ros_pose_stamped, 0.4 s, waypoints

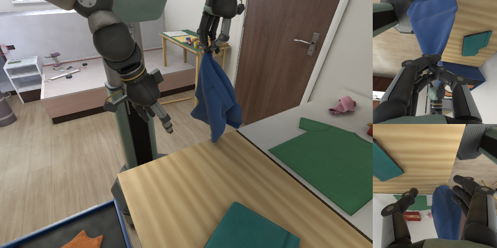R 501 -150 275, 1 34 -94, -100 1 -1, 73, tips 0 -46 145, 23 45 146, 0 45 146, -23 44 147. L 473 55 426, 1 -24 -97, 100 -1 1, 0, tips 0 -2 140, 23 3 141, 0 -17 149, -23 3 142. Base. Camera 910 -364 594, -65 48 -59, 60 80 0
right_pose: {position: {x: 0.5011, y: -0.1499, z: 0.2749}, orientation: {x: -0.694, y: 0.699, z: 0.118, w: 0.125}}
right_gripper: {position: 0.0730}
right_thumb: {thumb_x: 0.0000, thumb_y: -0.0455, thumb_z: 0.1452}
right_index: {index_x: 0.0230, index_y: 0.0452, index_z: 0.1465}
right_middle: {middle_x: 0.0000, middle_y: 0.0451, middle_z: 0.1461}
right_ring: {ring_x: -0.0230, ring_y: 0.0443, ring_z: 0.1465}
left_pose: {position: {x: 0.4732, y: 0.0554, z: 0.4258}, orientation: {x: 0.705, y: 0.699, z: -0.082, w: 0.089}}
left_gripper: {position: 0.0000}
left_thumb: {thumb_x: 0.0000, thumb_y: -0.0021, thumb_z: 0.1402}
left_index: {index_x: 0.0230, index_y: 0.0029, index_z: 0.1415}
left_middle: {middle_x: 0.0000, middle_y: -0.0169, middle_z: 0.1491}
left_ring: {ring_x: -0.0230, ring_y: 0.0027, ring_z: 0.1418}
base: {forward: 0.0000, left: 0.0000, turn_left: 0.000}

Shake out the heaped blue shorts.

right_pose: {position: {x: 0.4992, y: -0.1485, z: 0.2678}, orientation: {x: -0.686, y: 0.690, z: 0.158, w: 0.168}}
right_gripper: {position: 0.0728}
right_thumb: {thumb_x: 0.0000, thumb_y: -0.0462, thumb_z: 0.1453}
right_index: {index_x: 0.0230, index_y: 0.0449, index_z: 0.1465}
right_middle: {middle_x: 0.0000, middle_y: 0.0444, middle_z: 0.1464}
right_ring: {ring_x: -0.0230, ring_y: 0.0450, ring_z: 0.1469}
left_pose: {position: {x: 0.4751, y: 0.0544, z: 0.4400}, orientation: {x: 0.707, y: 0.701, z: -0.066, w: 0.070}}
left_thumb: {thumb_x: 0.0000, thumb_y: -0.0126, thumb_z: 0.1339}
left_index: {index_x: 0.0230, index_y: 0.0031, index_z: 0.1413}
left_middle: {middle_x: 0.0000, middle_y: 0.0044, middle_z: 0.1408}
left_ring: {ring_x: -0.0230, ring_y: 0.0027, ring_z: 0.1422}
base: {forward: 0.0000, left: -0.0002, turn_left: 0.000}
